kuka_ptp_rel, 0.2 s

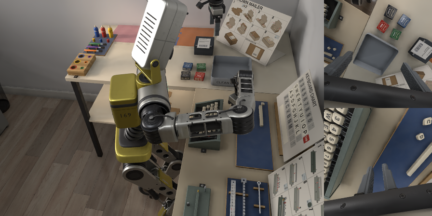R joints 99 12 -101 88 -80 82 -42, 436 6 78, -1 0 -100, 89 45 -1, 20. L joints -13 129 26 88 128 -99 15, 387 392 316, 0 0 -100, 0 100 0, 110. Torso joints 376. Base. Camera 73 -932 1051, 1 73 -69, 99 -7 -7

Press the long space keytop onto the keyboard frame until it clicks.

R: PTP_REL {A1 -3.25, A2 -6.16, A3 -1.33, A4 -16.09, A5 -0.14, A6 -0.56, A7 6.64}
L: PTP_REL {A1 0.07, A2 -0.03, A3 -0.01, A4 0.06, A5 -0.01, A6 -0.01, A7 0.03}
